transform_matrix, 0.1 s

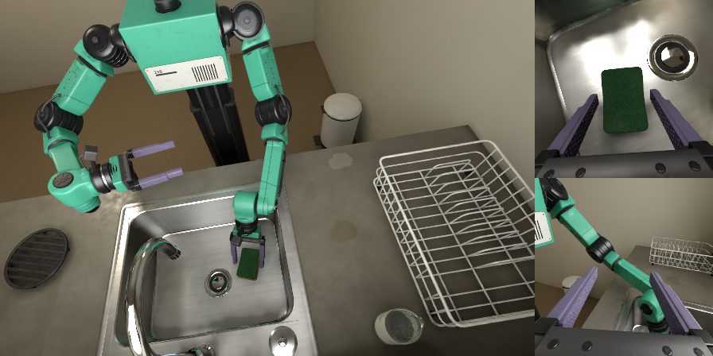R 418 -38 1148, -27 95 -13, 96 27 -3, 80. L 591 74 773, 50 -15 -85, -30 -95 -1, 79. Camera 847 182 1659, -54 0 -84, 14 99 -9
right matrix: -0.008 0.963 -0.269 0.418 0.134 0.267 0.954 -0.038 0.991 -0.028 -0.131 1.148; gripper: 0.080
left matrix: 0.813 -0.301 0.497 0.591 -0.262 -0.953 -0.149 0.074 0.519 -0.009 -0.855 0.773; gripper: 0.079

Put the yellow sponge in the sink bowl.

right matrix: -0.009 0.963 -0.269 0.417 0.134 0.267 0.954 -0.038 0.991 -0.027 -0.132 1.148
left matrix: 0.814 -0.300 0.498 0.591 -0.260 -0.954 -0.150 0.074 0.520 -0.008 -0.854 0.774; gripper: 0.080
